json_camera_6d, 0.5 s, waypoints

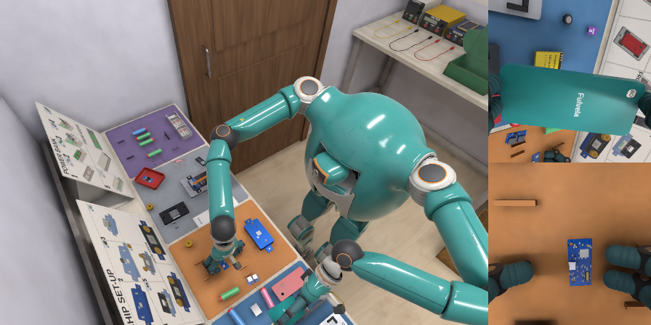R -62 331 1029, -2 64 77, -79 46 -40, 56, tips 0 -38 129, 12 36 130, -12 35 130. L 121 395 810, -51 77 39, -57 4 -82, 120, tips 0 70 145, 12 -66 147, -12 -68 147. Base. Camera 1008, 0 -63 -78
{"right": {"position": [-0.062, 0.331, 1.029], "rotation": [0.608, 0.617, -0.500, -0.794, 0.458, -0.400], "gripper": 0.056, "thumb": [0.000, -0.038, 0.129], "index": [0.012, 0.036, 0.130], "middle": [-0.012, 0.035, 0.130]}, "left": {"position": [0.121, 0.395, 0.810], "rotation": [0.647, 0.639, -0.416, -0.570, 0.043, -0.820], "gripper": 0.120, "thumb": [0.000, 0.070, 0.145], "index": [0.012, -0.066, 0.147], "middle": [-0.012, -0.068, 0.147]}, "base": [0.000, 0.000, 0.000]}

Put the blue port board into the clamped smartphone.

{"right": {"position": [-0.062, 0.327, 1.025], "rotation": [0.629, 0.604, -0.489, -0.777, 0.476, -0.412], "gripper": 0.051, "thumb": [0.000, -0.036, 0.131], "index": [0.012, 0.031, 0.130], "middle": [-0.012, 0.031, 0.130]}, "left": {"position": [0.121, 0.395, 0.810], "rotation": [0.647, 0.639, -0.416, -0.570, 0.043, -0.820], "gripper": 0.104, "thumb": [0.000, 0.058, 0.147], "index": [0.012, -0.056, 0.149], "middle": [-0.012, -0.059, 0.149]}, "base": [0.000, 0.000, 0.000]}
